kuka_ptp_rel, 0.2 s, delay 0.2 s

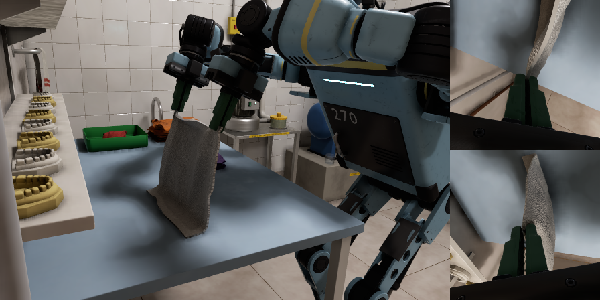R joints 126 41 -78 101 84 -80 -32, 594 -150 990, 38 24 -89, -92 0 -39, 4. L joints 134 23 -88 94 -101 88 -19, 594 75 988, 41 0 -91, -91 0 -41, 3. Torso joints 338. Base. Camera 885 659 1129, -45 -85 -28, -89 46 3

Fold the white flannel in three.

R: PTP_REL {A1 -0.85, A2 1.80, A3 -1.45, A4 4.19, A5 -0.72, A6 1.30, A7 2.73}
R: GRIP(6.5)
L: PTP_REL {A1 -1.16, A2 0.90, A3 -0.70, A4 4.06, A5 -0.69, A6 0.02, A7 3.16}
L: GRIP(0.0)
